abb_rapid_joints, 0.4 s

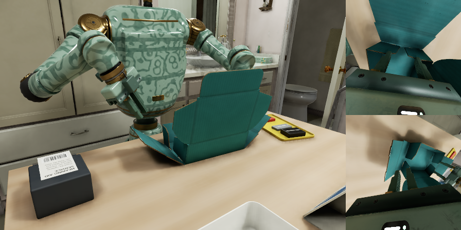R joints 43 46 -25 113 122 -117 58, 451 -212 159, 5 50 -86, -46 78 43, 17. L joints 59 24 -53 97 107 -133 9, 491 120 88, 0 -9 -100, 99 -10 1, 63. Torso joints 308. Base. Camera 1047 -460 372, -81 49 -33, 51 86 0
T_ROB_R: MoveAbsJ [42.8,46.3,-24.8,113.1,122.3,-117.1,57.7], vmax, fine, tool0;
T_ROB_R: g_MoveTo 17.1;
T_ROB_L: MoveAbsJ [59.3,24.5,-52.7,96.9,107.4,-133.2,8.7], vmax, fine, tool0;
T_ROB_L: g_MoveTo 62.9;
Set_torso [307.8];
Set_base [0.0,0.0,0.0];

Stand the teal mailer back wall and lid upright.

T_ROB_R: MoveAbsJ [41.2,52.9,-24.0,111.6,124.9,-112.0,71.7], vmax, fine, tool0;
T_ROB_R: g_MoveTo 12.1;
T_ROB_L: MoveAbsJ [59.0,24.1,-52.7,95.7,107.3,-133.1,8.0], vmax, fine, tool0;
T_ROB_L: g_MoveTo 63.2;
